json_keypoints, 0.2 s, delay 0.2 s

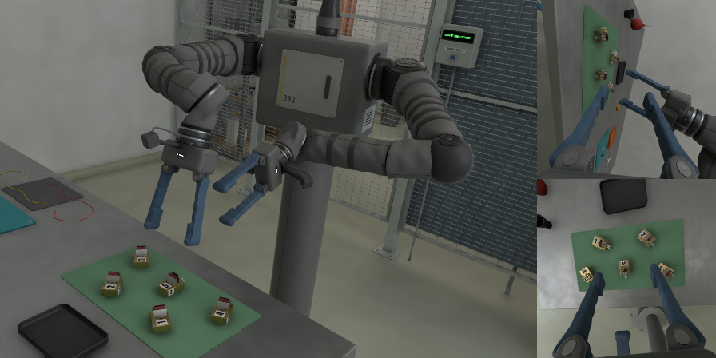R 699 0 974, 32 0 -95, -15 -99 -5, 90. L 588 48 1004, 93 -15 -33, 33 -5 94, 70. Camera 1387 500 1418, -85 -39 -36, -45 89 11
{"right": {"points": [660.9, 0.1, 1087.7, 707.4, 54.5, 976.9, 690.9, -53.7, 971.1]}, "left": {"points": [475.9, 66.2, 1043.5, 602.4, 45.7, 1046.2, 573.1, 50.2, 961.6]}}

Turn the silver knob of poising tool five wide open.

{"right": {"points": [657.2, -1.3, 1093.5, 702.9, 53.1, 982.4, 686.5, -55.1, 976.7]}, "left": {"points": [475.1, 66.4, 1044.7, 601.6, 46.1, 1047.5, 572.4, 50.6, 962.8]}}
